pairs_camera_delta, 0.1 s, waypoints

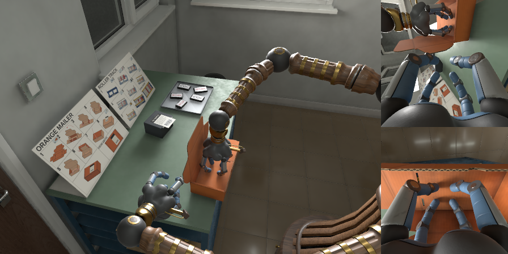R 117 185 1198, 2 74 67, -90 30 -31, 46, tips 0 -32 179, 32 0 179, 0 33 179, -33 0 179. L -74 216 970, 31 -25 92, 58 81 3, 45, tips 0 33 179, 32 0 179, 0 -32 179, -33 0 179. Base. Camera 1783, -2 -74 -67

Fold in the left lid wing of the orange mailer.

R: position x=+1 y=+9 z=+8 rotation rx=-0.7 ry=-0.3 rz=+0.2 grip=+1 thumb thumb_x=+0 thumb_y=+0 thumb_z=+0 index index_x=+1 index_y=+0 index_z=+1 middle middle_x=+0 middle_y=+1 middle_z=+0 ring ring_x=+0 ring_y=+0 ring_z=+0 | L: position x=+10 y=-31 z=+34 rotation rx=+0.5 ry=-0.4 rz=+0.0 grip=-1 thumb thumb_x=+0 thumb_y=-1 thumb_z=+0 index index_x=+0 index_y=+0 index_z=+0 middle middle_x=+0 middle_y=+0 middle_z=+0 ring ring_x=+0 ring_y=+0 ring_z=-1 | base forward=+0 left=+0 turn_left=+0.0
